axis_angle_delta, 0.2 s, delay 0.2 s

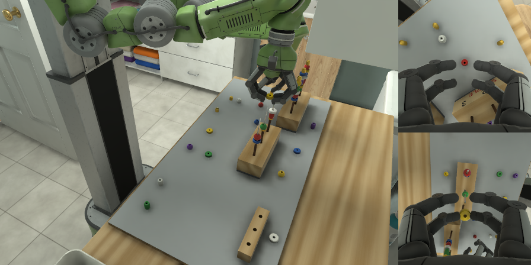R 569 -29 211, 3 -19 -98, -99 -13 0, 16, tips 18 -16 130, 18 16 130, -18 16 131, -18 -16 130. L 495 218 89, -24 16 -96, 58 82 -1, 26, tips 18 21 131, 18 -21 130, -18 -21 131, -18 20 130. Base. Camera 713 -689 649, -36 68 -64, 88 47 0

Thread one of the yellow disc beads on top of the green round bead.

right position: 0.3 -1.7 -1.3; gripper: 1.5; index: 0.0 0.0 0.0; middle: 0.0 -0.5 -0.3; ring: 0.0 0.5 -0.2
left position: 0.0 0.0 0.0; gripper: 2.6; thumb: 0.0 0.0 0.0; index: 0.0 0.0 0.0; middle: 0.0 0.0 0.0; ring: 0.0 0.0 0.0
base: 0.0 0.0 0.0
